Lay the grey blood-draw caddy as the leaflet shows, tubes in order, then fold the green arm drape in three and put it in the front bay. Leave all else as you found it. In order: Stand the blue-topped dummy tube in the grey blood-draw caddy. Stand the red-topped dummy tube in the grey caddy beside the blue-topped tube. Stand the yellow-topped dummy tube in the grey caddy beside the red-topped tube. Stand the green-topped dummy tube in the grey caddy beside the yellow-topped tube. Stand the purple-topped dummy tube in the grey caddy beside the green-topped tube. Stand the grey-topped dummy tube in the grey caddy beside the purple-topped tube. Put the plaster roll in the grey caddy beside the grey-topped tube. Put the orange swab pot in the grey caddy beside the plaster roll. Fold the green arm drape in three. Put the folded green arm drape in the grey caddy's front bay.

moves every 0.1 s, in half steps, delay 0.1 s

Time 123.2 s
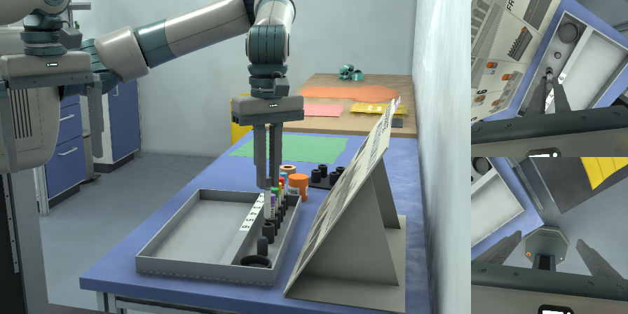C516 R423563471500600500418500443128e361509415 L512587507500600500407500464015e515502590

L500550500e505508484
L497554501e501498482
L497546501498502499500e501498482
L497526501
L497510501
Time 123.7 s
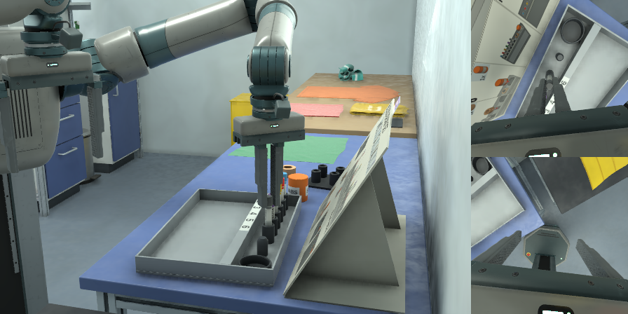C516 R423563471500600500418500443128e361509415 L512597507500600500406500465015e515503587

hold
hold
hold
L497500501500500500540
L497500501500500500540
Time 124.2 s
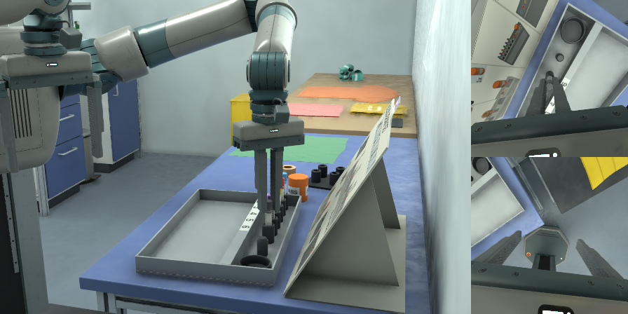C516 R423563471500600500418500443128e361509415 L512599507500600500406500465015e515503587

L497498501500500500532
hold
hold
hold
L497490501
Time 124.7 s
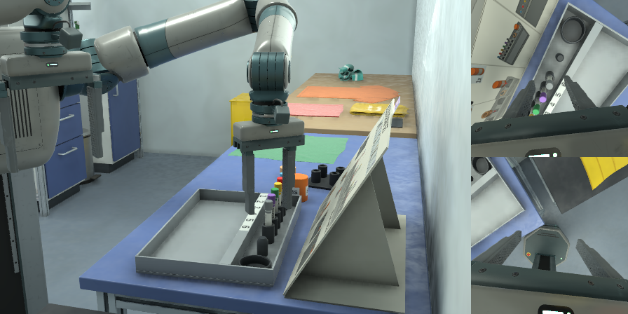C516 R423563471500600500418500443128e361509415 L512599507500600500406500465068e515503587

L497476501
L500454512
L503434530
L509434563
L515452597
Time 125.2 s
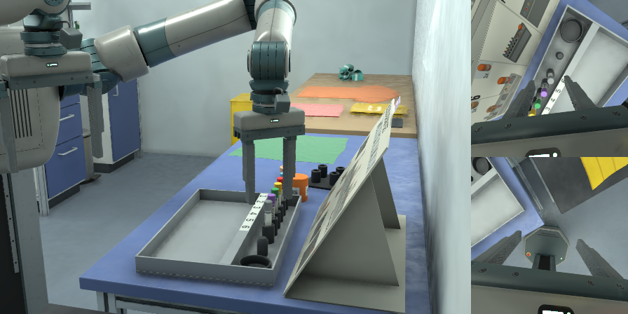C516 R423563471500600500418500443128e361509415 L513592508500600500406500465068e514501591

L521476622e488562627
L524490633e484588634
L525496635e478606629
L523498634e472626618
L523500634
